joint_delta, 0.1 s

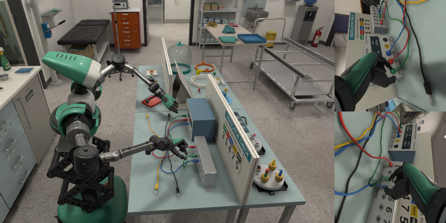R joints 128 81 -126 109 86 -26 -51, 589 -343 85, 64 -28 -72, 41 91 1, 12, tips 16 28 124, 15 67 126, 6 43 73, -10 40 65, -21 38 58. L joints 127 41 -128 101 72 -19 -14, 635 103 88, 66 15 -74, -21 98 1, 12, tips 15 -28 125, 15 -66 126, 6 -43 73, -10 -40 65, -21 -39 57. Torso joints 210. Base. Camera 317 -1242 953, 16 83 -53, 98 -19 1

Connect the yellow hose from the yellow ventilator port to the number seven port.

R520546500577271435758499t500500500i500499500m500500501r500500501l500500500 L496536535586308380729499t500501500i500500500m500500501r500500501l500500501 B500500500
